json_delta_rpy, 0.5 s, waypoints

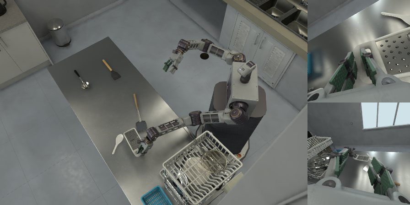R 592 -5 486, 40 86 -32, 75 -51 -42, 66. L 735 539 95, 39 42 -82, 62 -78 -11, 20. Camera 411 1201 2026, 13 -50 -85, -98 -17 -5

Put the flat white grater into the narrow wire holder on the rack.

{"right": {"position": {"x": 149.9, "y": 97.2, "z": -67.2}, "rotation": {"roll": 3.8, "pitch": 17.6, "yaw": -28.1}, "grip": 0.54}, "left": {"position": {"x": 83.5, "y": -141.6, "z": 82.9}, "rotation": {"roll": -27.4, "pitch": 2.1, "yaw": -2.8}, "grip": 0.00}}
